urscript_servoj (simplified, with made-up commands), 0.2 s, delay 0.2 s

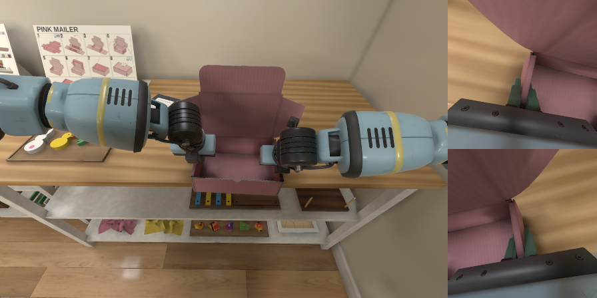R joints 121 36 -110 112 -129 69 -89, 561 -155 27, 53 -3 -85, -5 -100 0, 9. L joints 129 21 -115 98 -105 62 -99, 568 76 37, 36 -2 -93, -5 -100 0, 9. Torso joints 386. Base. Head 0 47. Camera 200 0 469, 68 0 -73, 0 -100 0
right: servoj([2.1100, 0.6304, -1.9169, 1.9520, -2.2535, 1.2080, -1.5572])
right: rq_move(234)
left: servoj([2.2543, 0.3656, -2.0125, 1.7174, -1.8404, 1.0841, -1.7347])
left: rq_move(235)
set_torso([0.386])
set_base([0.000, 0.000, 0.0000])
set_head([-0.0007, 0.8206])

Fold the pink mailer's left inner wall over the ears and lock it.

right: servoj([2.0867, 0.6395, -1.9354, 1.9570, -2.3200, 1.1841, -1.5408])
right: rq_move(254)
left: servoj([2.2592, 0.3774, -2.0108, 1.7109, -1.8308, 1.0874, -1.7499])
left: rq_move(255)
set_base([0.000, 0.000, -0.0001])
set_head([-0.0020, 0.8193])
